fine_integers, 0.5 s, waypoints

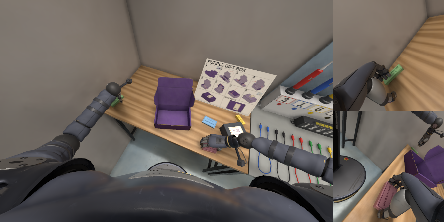R 301 -244 19, 0 0 -100, 16 99 0, 76, tips 15 0 125, 21 92 126, 4 90 125, -12 90 122, -27 90 109. L 565 380 101, 2 1 -100, -65 -76 -2, 44, tips 15 -18 124, 21 -76 125, 4 -77 126, -12 -77 122, -27 -79 109. Base. Head 5 59. Camera 118 6 723, 52 4 -86, 9 -100 0
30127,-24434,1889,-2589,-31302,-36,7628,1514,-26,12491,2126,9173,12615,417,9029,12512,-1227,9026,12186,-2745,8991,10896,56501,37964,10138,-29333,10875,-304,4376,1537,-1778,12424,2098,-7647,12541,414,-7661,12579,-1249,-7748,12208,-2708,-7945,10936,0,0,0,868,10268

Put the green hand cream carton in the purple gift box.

30154,-24405,4986,-2588,-31297,-36,6144,1424,907,12582,2118,9037,12633,454,8463,12451,-1190,8850,12191,-2757,9077,10914,61988,43350,9078,-30304,8368,-20,4350,1549,-1747,12428,2095,-7640,12573,413,-7587,12523,-1251,-7730,12205,-2714,-7927,10938,-3,0,1,876,10258
